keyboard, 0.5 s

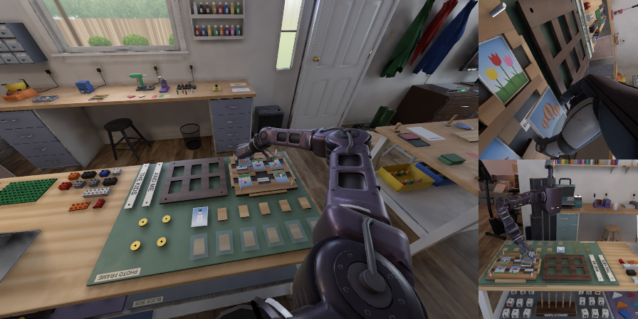R 21 492 563, 1 88 47, -99 9 -14, 36, tips 13 5 104, 12 70 105, 5 36 57, -8 34 52, -18 33 46. Base. Camera 567, 0 65 76, 100 0 0

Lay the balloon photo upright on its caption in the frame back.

> a8 f7 w10 q1 x15 thumb -1 0 0 ring 0 1 -1 little 0 1 0
